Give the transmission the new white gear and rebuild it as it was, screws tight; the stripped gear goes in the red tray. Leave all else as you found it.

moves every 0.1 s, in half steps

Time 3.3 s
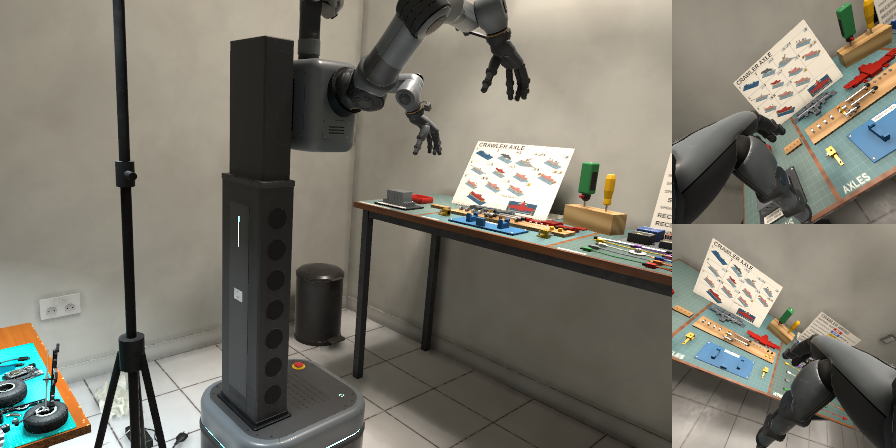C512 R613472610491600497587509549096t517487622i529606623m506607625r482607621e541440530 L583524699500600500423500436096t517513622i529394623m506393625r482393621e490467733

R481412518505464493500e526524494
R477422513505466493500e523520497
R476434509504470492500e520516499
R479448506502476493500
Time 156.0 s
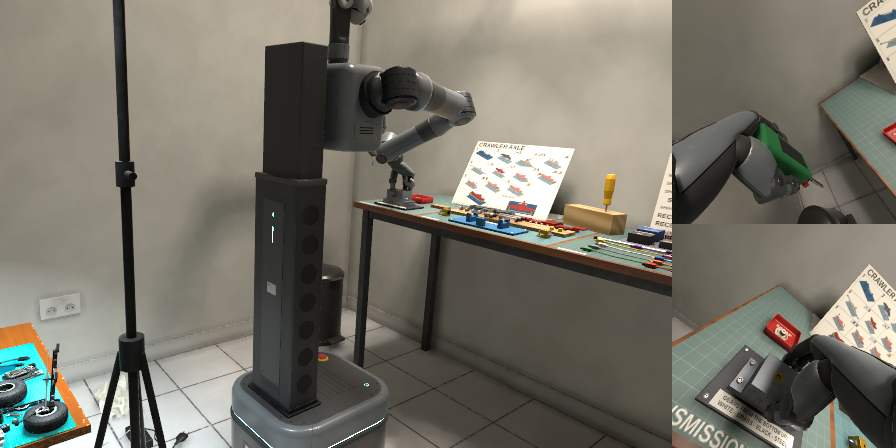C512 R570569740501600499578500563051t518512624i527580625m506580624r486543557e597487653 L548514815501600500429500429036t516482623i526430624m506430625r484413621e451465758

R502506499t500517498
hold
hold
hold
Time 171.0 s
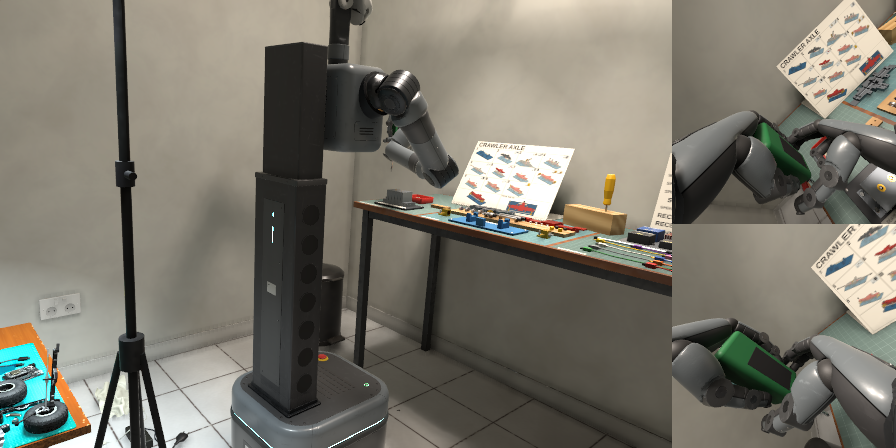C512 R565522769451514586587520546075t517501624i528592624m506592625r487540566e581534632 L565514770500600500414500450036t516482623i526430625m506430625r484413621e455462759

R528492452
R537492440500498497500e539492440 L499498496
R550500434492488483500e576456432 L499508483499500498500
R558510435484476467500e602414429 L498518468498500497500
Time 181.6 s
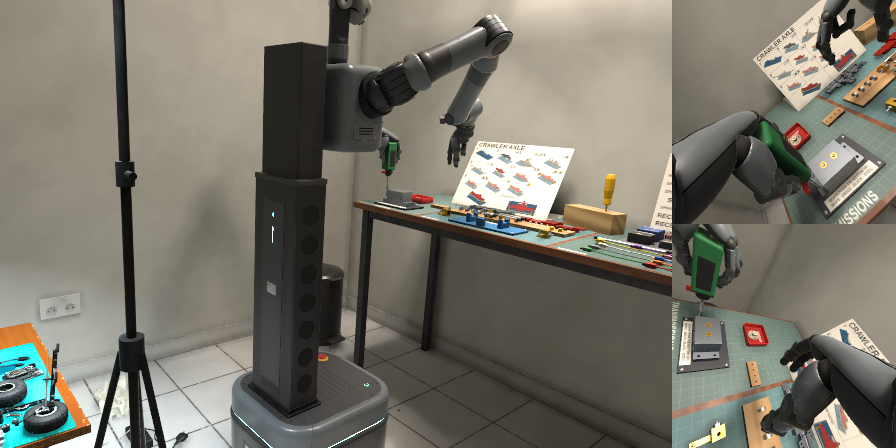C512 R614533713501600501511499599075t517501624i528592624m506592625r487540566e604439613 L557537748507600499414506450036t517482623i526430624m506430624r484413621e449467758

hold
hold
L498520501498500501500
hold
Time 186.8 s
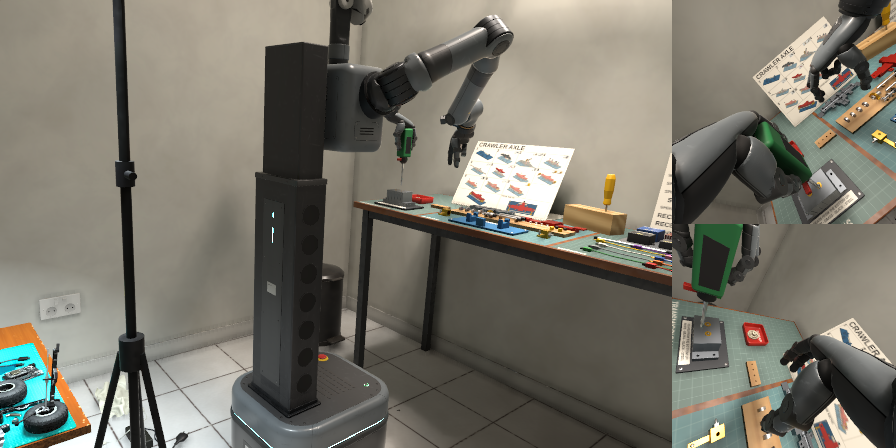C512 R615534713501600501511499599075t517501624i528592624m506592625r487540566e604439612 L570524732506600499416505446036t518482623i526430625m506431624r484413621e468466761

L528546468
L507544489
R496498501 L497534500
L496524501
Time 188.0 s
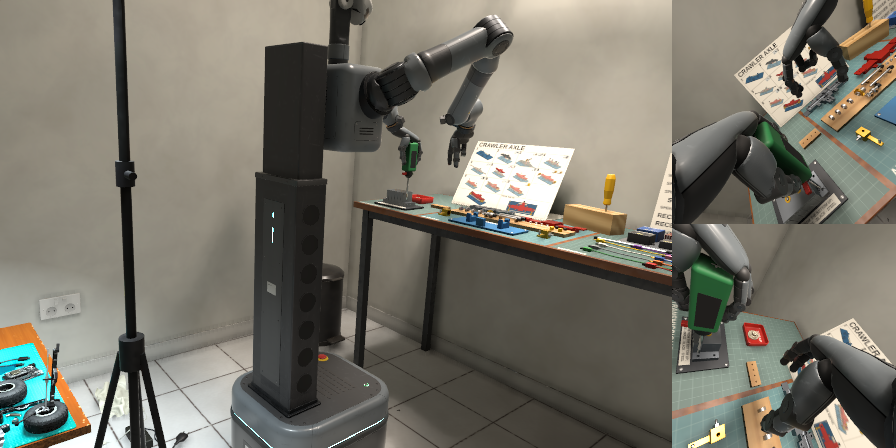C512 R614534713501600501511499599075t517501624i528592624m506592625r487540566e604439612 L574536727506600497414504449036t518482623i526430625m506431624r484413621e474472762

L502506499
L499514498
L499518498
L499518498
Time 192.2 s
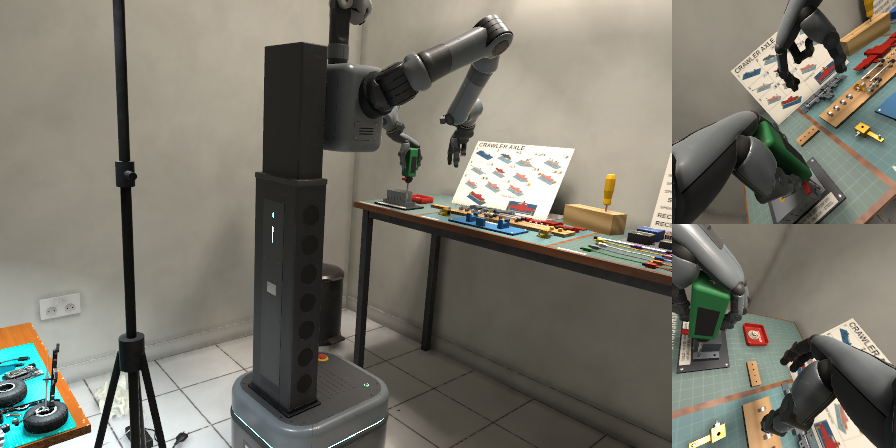C512 R614533713501600501511499599075t517501624i528592624m506592625r487540566e604439612 L574541727507600498414505449036t518482623i526430624m506431624r484413621e475475762

hold
hold
L498512501
hold
hold
L498514501
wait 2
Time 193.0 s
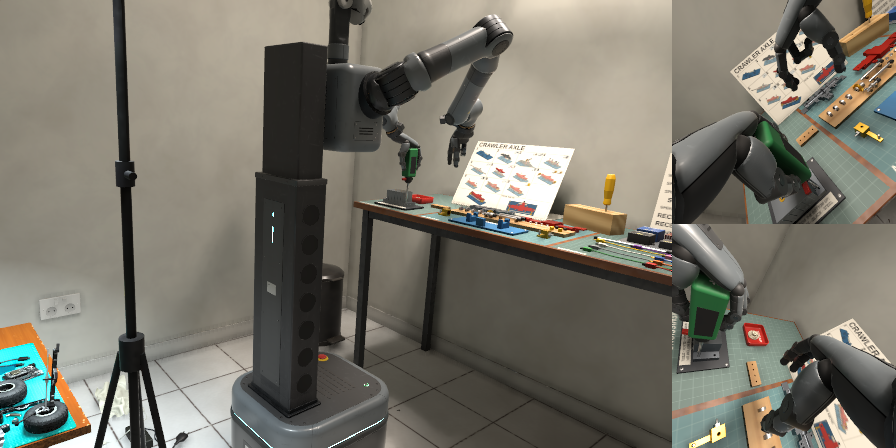C512 R614533713501600501511499599075t517501624i528592624m506592625r487540566e604439612 L574541727507600498414505450036t518482623i526430624m506431624r484413621e475475762

L500516503
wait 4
L498516501
hold
hold
L498506501
L498498501
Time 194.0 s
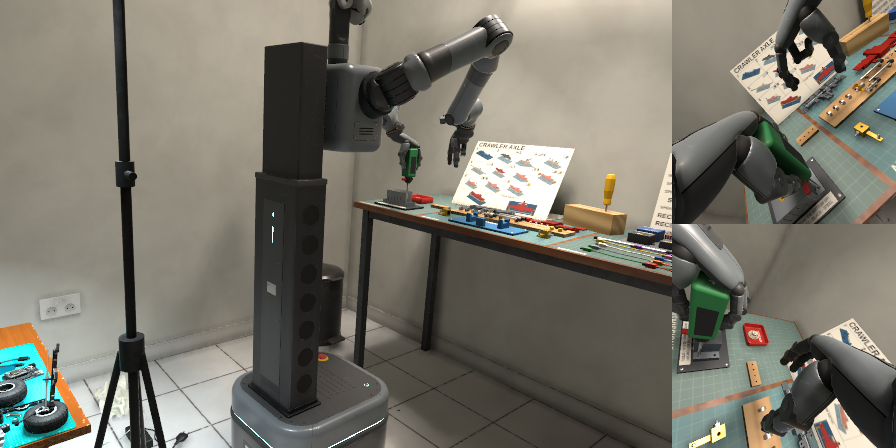C512 R614534713501600501511499599075t517501624i528592624m506592625r487540566e604439612 L574541727506600498414504449036t518482623i526430624m506430624r484413621e475475762

L501492502
L500486500
L500484500
R497498500
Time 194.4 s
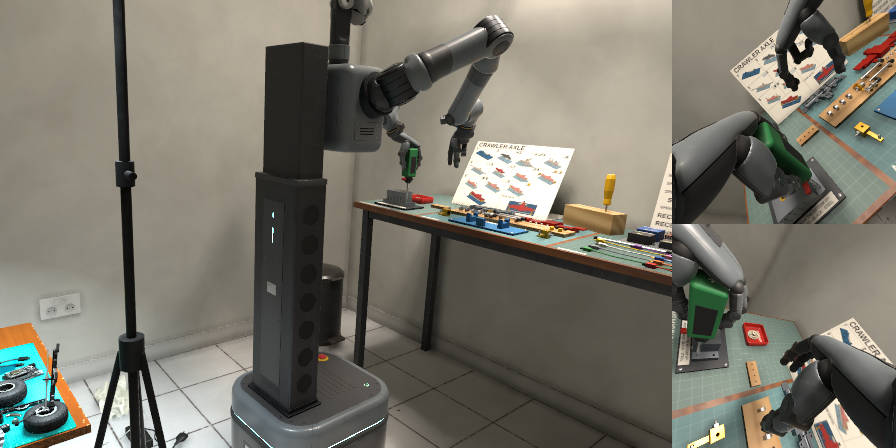C512 R615534713500600501511499599075t517501624i528592624m506592625r487540566e604439612 L574541727506600497414504449036t518482623i526430625m506430625r484413621e475475762

L499486498
hold
hold
L500492500
L500496500
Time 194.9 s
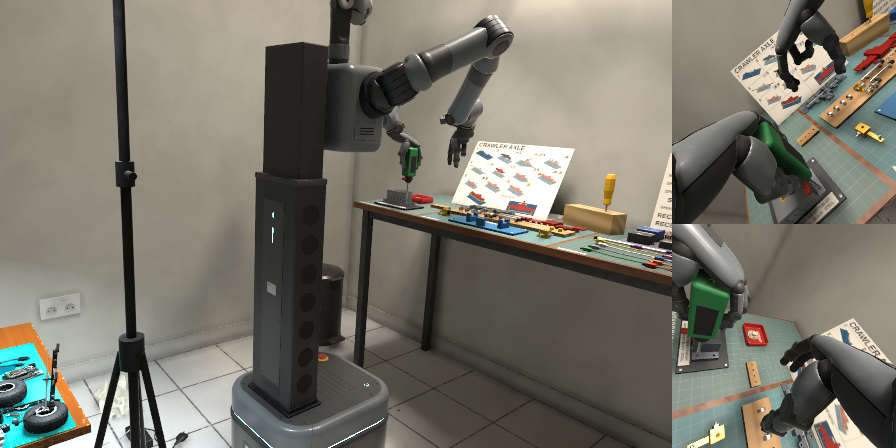C512 R614534713500600501511499599075t517501624i528592624m506592625r487540566e604439612 L574541728506600497414504449036t518482623i526430625m506430625r484413621e475475762

R500500497 L499494498
R500500497 L499490498
L500488500
L499490498
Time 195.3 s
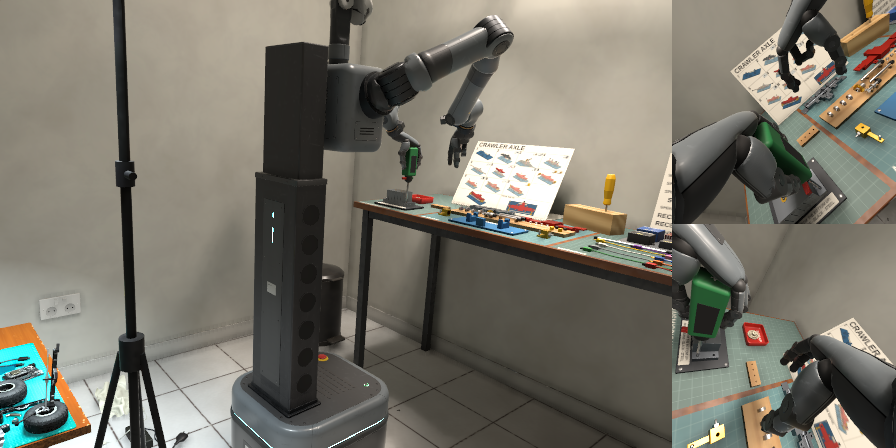C512 R615534713500600501511499599075t517501624i528592624m506592625r487540566e604439612 L574540728506600497414504450036t518482623i526430625m506430625r484413621e475474762

hold
hold
hold
hold
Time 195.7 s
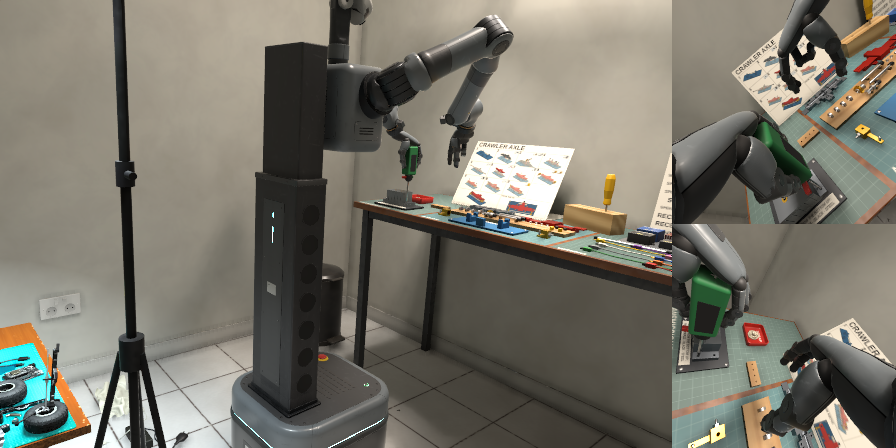C512 R614534713501600501511499599075t517501624i528592624m506592625r487540566e604439612 L574539727506600497414504450036t517482623i526430625m506430625r484413621e475474762

L500502500
L500502500
hold
hold
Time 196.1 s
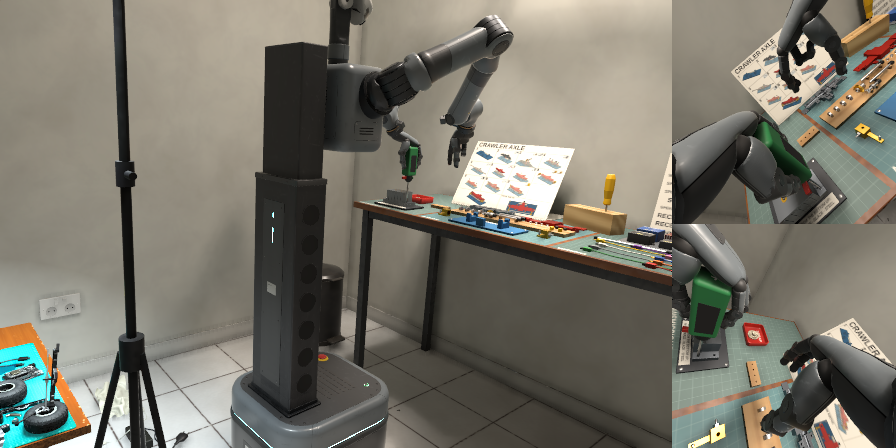C512 R614534713501600501511499599075t517501624i528592624m506592625r487540566e604439612 L574540727506600497414504450036t517482623i526430625m506430625r484413621e475474762

hold
L499486498
L499476498
hold
L499492498
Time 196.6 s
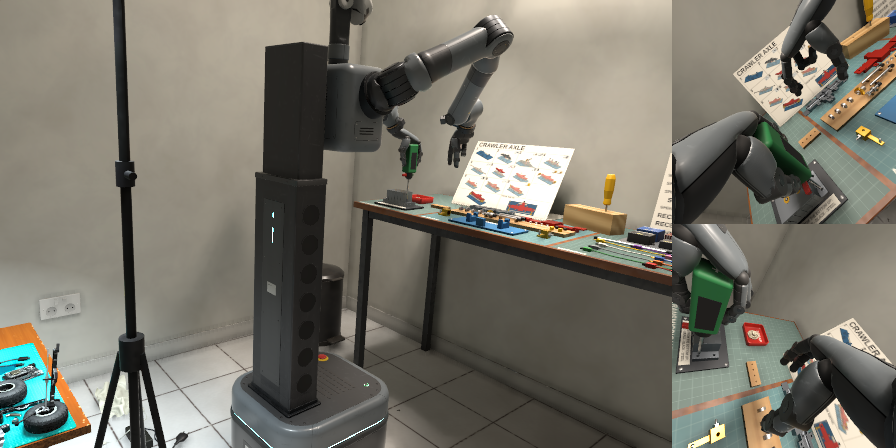C512 R614534713500600501511499599075t517501624i528592624m506592625r487540566e604439612 L574537727506600497414504449036t517482623i526430625m506430625r484413621e474473762

hold
hold
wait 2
L500496500
L500494500
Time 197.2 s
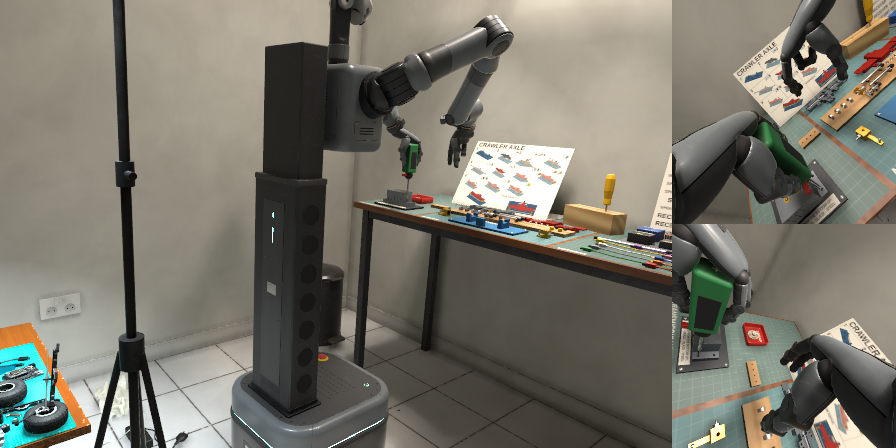C512 R614534713501600501511499599075t517501624i528592624m506592625r487540566e604439612 L574537727506600497414504450036t517482623i526430625m506430625r484413621e474473762

hold
hold
hold
L499500498502500499500
L499502498
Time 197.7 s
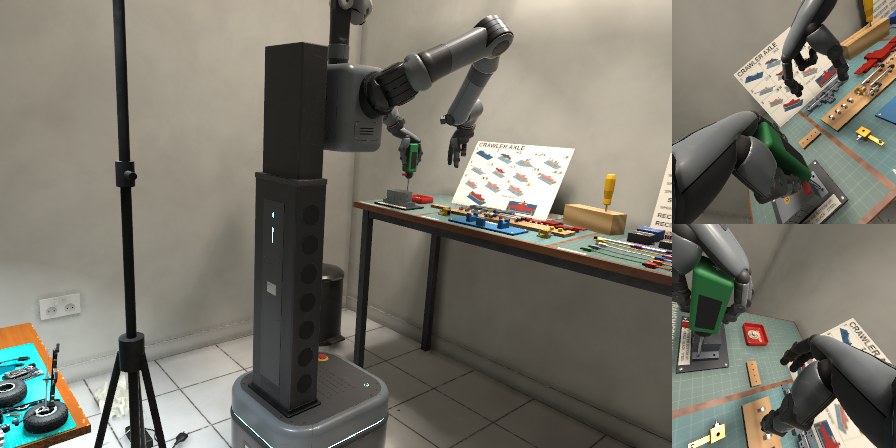C512 R614534713500600501511499599075t517501624i528592624m506592625r487540566e604439612 L574537727507600498414505450036t517482623i526430625m506430625r484413621e474473762

L499508498
L499514498
L499518498e503502500
L499518498e503502500
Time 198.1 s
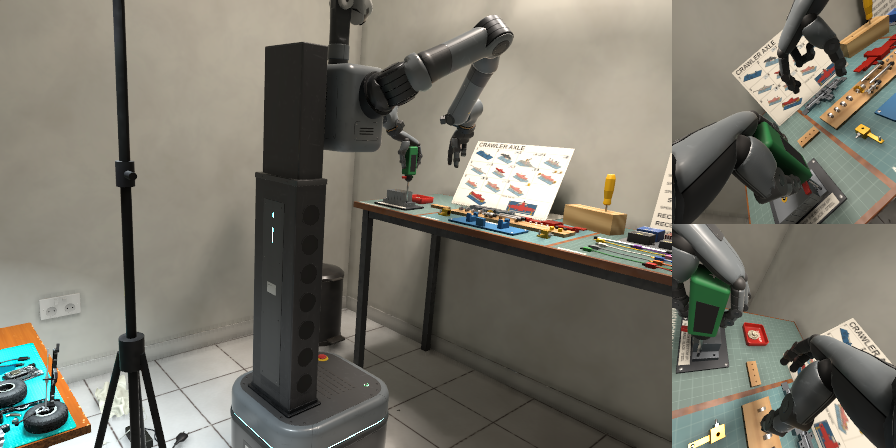C512 R614534713501600501511499599075t517501624i528592624m506592625r487540566e604439612 L574540727507600498414505450036t517482623i526430625m506430625r484413621e475474762

L500510500e504502499
hold
hold
hold
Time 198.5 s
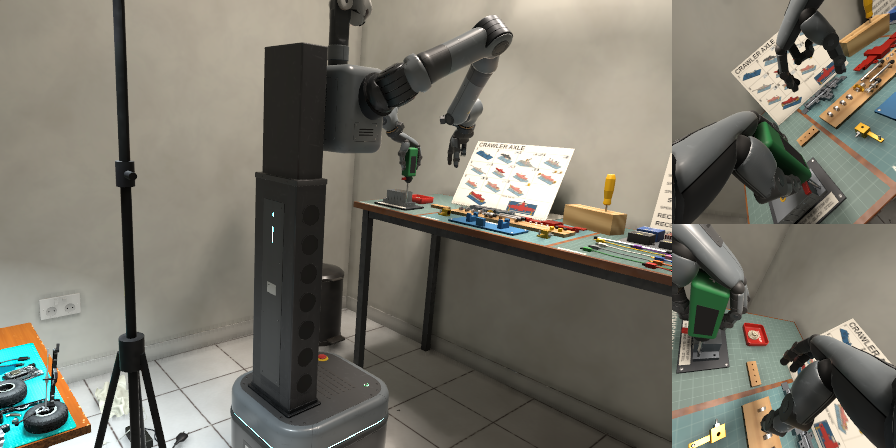C512 R614533713501600501511499599075t517501624i528592624m506592625r487540566e604439612 L574541727507600498414505449036t517482623i526430625m506430625r484413621e475474762

hold
L498506501
hold
hold
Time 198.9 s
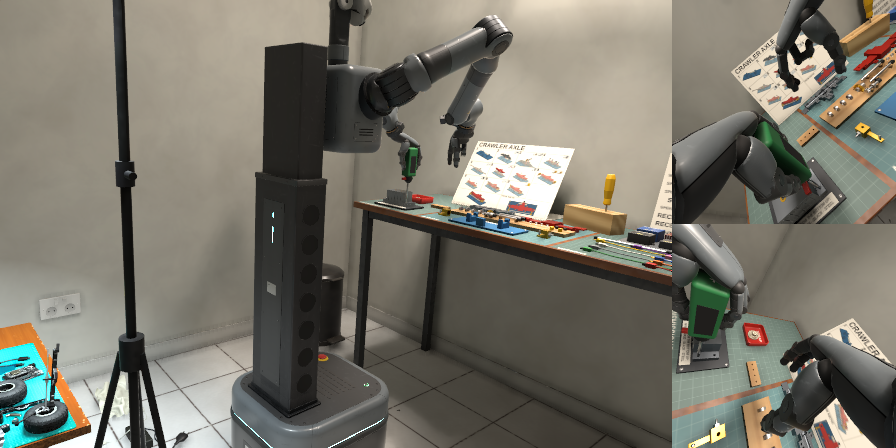C512 R614533713501600501511499599075t517501624i528592624m506592625r487540566e604439612 L574541727507600498414505449036t517482623i526430625m506430625r484413621e475474762

L500506500
hold
L500506500
hold
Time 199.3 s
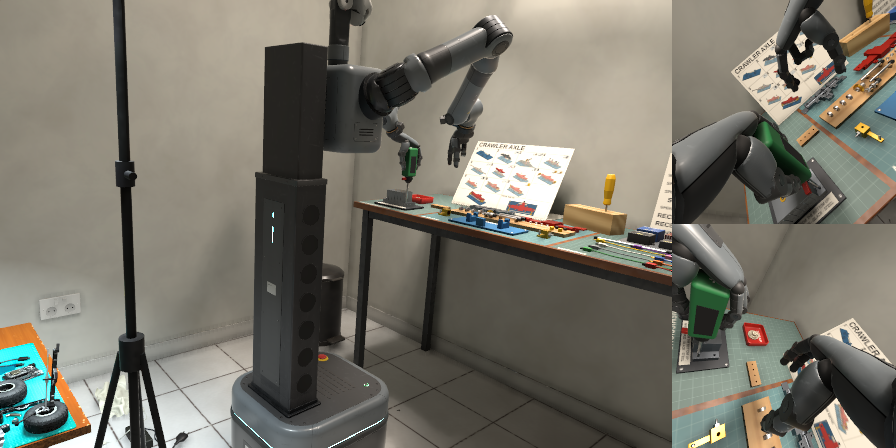C512 R614534713501600501511499599075t517501624i528592624m506592625r487540566e604439612 L574541727507600498414505449036t517482623i526430625m506430625r484413621e475474762

hold
L498508501
hold
hold
hold
L498510501
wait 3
L501512502
hold
hold
L498512501
L498514501
hold
hold
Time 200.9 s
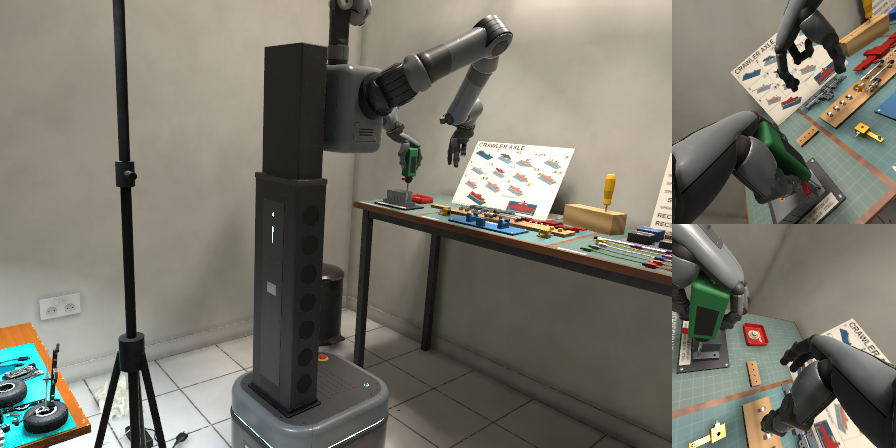C512 R614533713501600501511499599075t517501624i528592624m506592625r487540566e604439612 L574541727507600498414505450036t517482623i526430624m506430624r484413621e475474762

hold
hold
L498516501
hold
hold
L500516503
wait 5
L498508501
L498498501500502500500
L498490501
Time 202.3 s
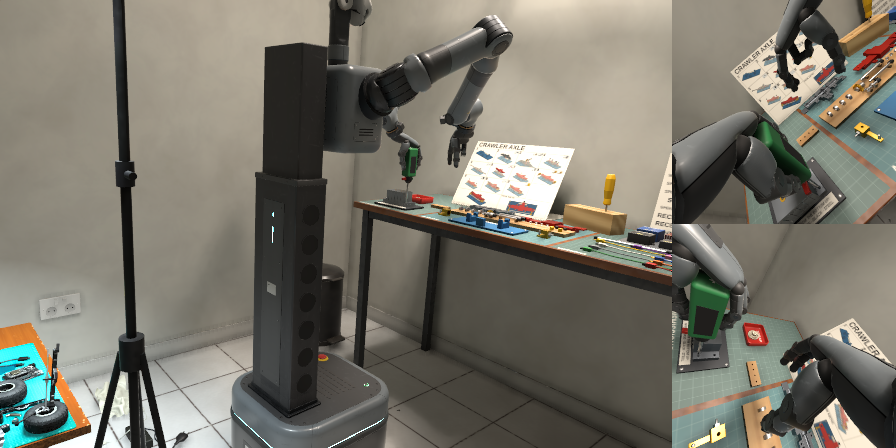C512 R614533713501600501511499599075t517501624i528592624m506592625r487540566e604439612 L574541727507600498414505450036t517482623i526430625m506430624r484413621e475474762

L498486501
R497498500 L498484501
hold
hold
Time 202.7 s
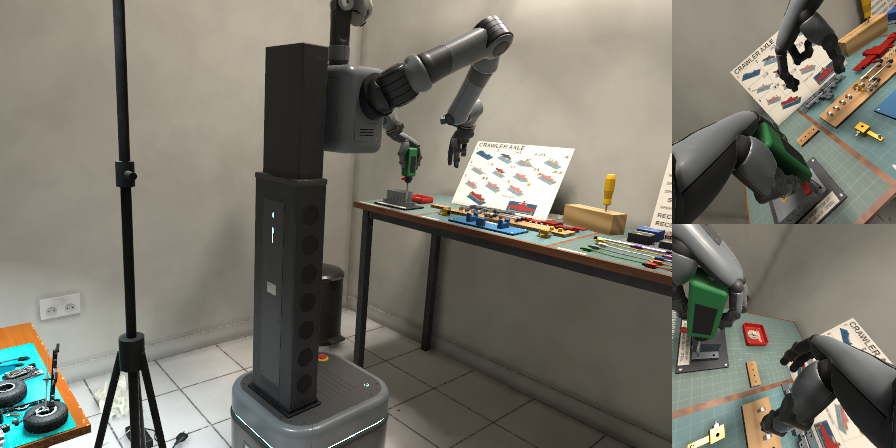C512 R614534713500600501511499599075t517501624i528592624m506592625r487540566e604439612 L574540727507600498413505450036t517482623i526430625m506430625r484413621e475474762

hold
L499488498
L500482500
hold
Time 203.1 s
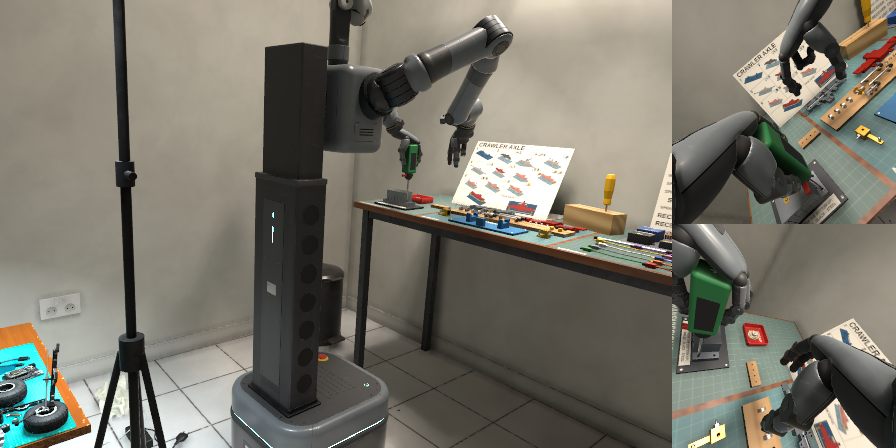C512 R614533713501600501511499599075t517501624i528592624m506592625r487540566e604439612 L574537727507600498413505450036t517482623i526430625m506430625r484413621e474472762

L499494498
hold
hold
R502500499 L500500500501498502500
